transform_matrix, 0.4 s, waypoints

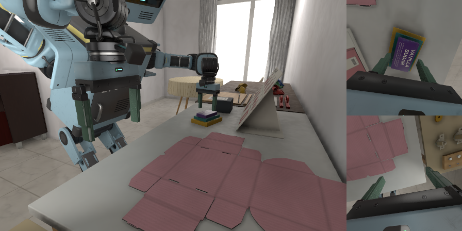R 484 -375 201, 0 0 -100, 0 -100 0, 110. L 422 281 79, 0 0 -100, -98 19 0, 70. Base. Camera 773 -626 331, -50 82 -30, 86 52 0
right matrix: 1.000 -0.001 0.001 0.484 -0.001 -1.000 -0.002 -0.375 0.001 0.002 -1.000 0.201; gripper: 0.110
left matrix: -0.189 -0.982 -0.002 0.422 -0.982 0.189 0.001 0.281 0.000 0.003 -1.000 0.079; gripper: 0.070
base: 0.000 0.000 0.000

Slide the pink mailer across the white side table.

right matrix: 1.000 -0.001 0.000 0.484 -0.001 -1.000 -0.002 -0.375 0.000 0.002 -1.000 0.201
left matrix: 0.194 -0.981 -0.010 0.414 -0.981 -0.194 0.001 0.264 -0.002 0.010 -1.000 0.118
base: -0.001 -0.001 0.000
